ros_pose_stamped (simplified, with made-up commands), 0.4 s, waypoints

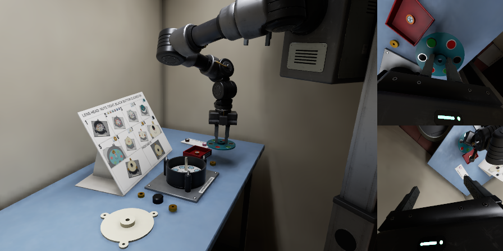R 457 -23 488, 0 0 -100, 0 100 0, 110. L 394 179 100, 1 0 -100, -53 -85 0, 29. Base. Camera -455 808 479, 84 -47 -29, -48 -88 2
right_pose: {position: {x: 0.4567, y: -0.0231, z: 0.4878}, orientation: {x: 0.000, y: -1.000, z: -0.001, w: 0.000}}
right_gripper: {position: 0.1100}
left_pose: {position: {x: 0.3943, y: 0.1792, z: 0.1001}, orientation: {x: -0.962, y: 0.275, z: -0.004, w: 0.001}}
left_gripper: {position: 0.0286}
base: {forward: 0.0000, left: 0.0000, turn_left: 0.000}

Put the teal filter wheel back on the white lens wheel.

right_pose: {position: {x: 0.4564, y: -0.0218, z: 0.4880}, orientation: {x: 0.001, y: -1.000, z: 0.000, w: 0.000}}
left_pose: {position: {x: 0.3346, y: 0.3248, z: 0.1272}, orientation: {x: -0.962, y: 0.274, z: -0.001, w: 0.000}}
left_gripper: {position: 0.0000}
base: {forward: 0.0001, left: 0.0000, turn_left: 0.000}
